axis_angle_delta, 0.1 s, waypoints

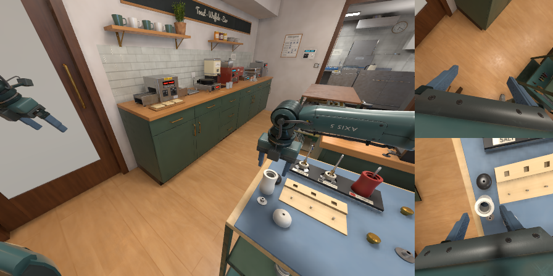R 521 -124 978, 15 -8 -98, -43 -90 1, 68. L 444 695 1084, 39 0 -92, 3 -100 1, 110. Base. Camera 117 19 1312, 84 18 -51, 21 -98 0

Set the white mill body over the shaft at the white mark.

right position: 0.0 0.0 -0.2; rotation: 0.60 0.08 0.79 0.1
left position: 0.0 0.0 -0.1; rotation: -0.26 0.34 -0.90 0.2
base: -0.1 0.0 0.0
